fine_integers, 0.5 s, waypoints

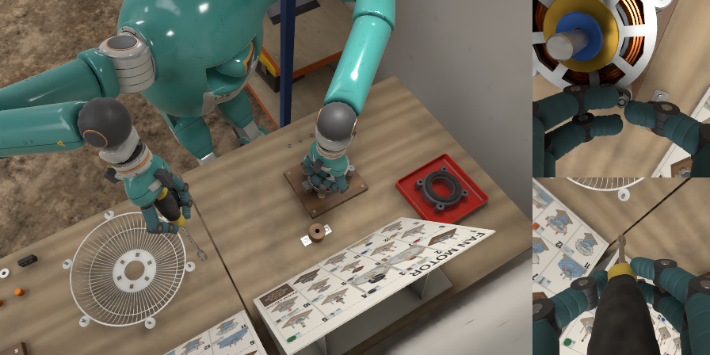R 439 -371 261, 35 0 -94, -52 83 -19, 15, tips 0 -17 145, 12 15 146, -12 16 146. L 528 -52 108, 0 -1 -100, 100 3 0, 2, tips 0 11 130, 12 -10 130, -12 -6 129. Base. Camera 762 -419 930, -36 30 -88, 68 73 -3
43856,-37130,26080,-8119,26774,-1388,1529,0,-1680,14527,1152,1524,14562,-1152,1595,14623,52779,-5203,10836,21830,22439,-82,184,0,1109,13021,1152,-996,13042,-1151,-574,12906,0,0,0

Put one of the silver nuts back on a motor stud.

43838,-37083,26070,-8118,26772,-1389,46,0,226,13631,1152,-78,13863,-1151,93,14024,52785,-5196,10886,21663,22613,-73,1683,0,1968,13023,1152,-1809,13048,-1151,-1697,13004,0,-7,-1
